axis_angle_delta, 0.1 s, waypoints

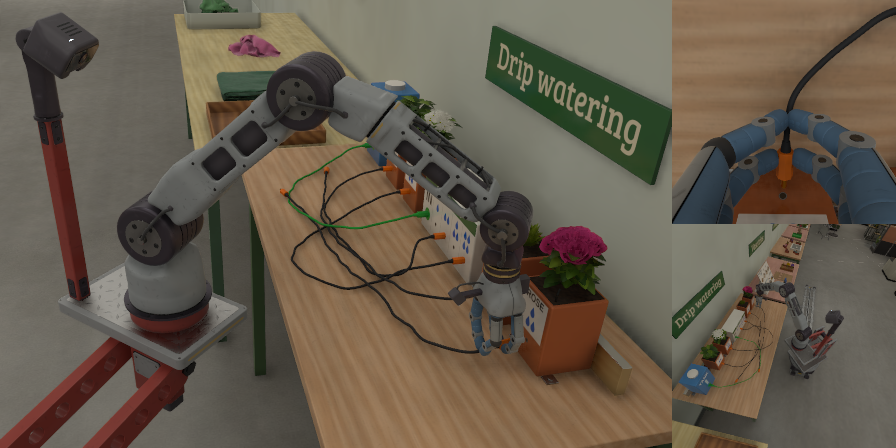R 463 -633 46, 6 -5 -100, 67 75 1, 0, tips 19 -3 147, 18 10 148, -18 13 146, -18 -12 145. Base. Camera -491 -859 777, 76 45 -47, 52 -85 4

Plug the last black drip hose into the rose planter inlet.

position: 0.2 -0.2 0.0; rotation: 0.43 0.45 -0.78 0.2; thumb: 0.0 3.2 -2.4; index: 0.0 -4.5 -3.5; middle: 0.0 -4.1 -2.9; ring: 0.0 4.0 -2.8
base: 0.0 0.0 0.0
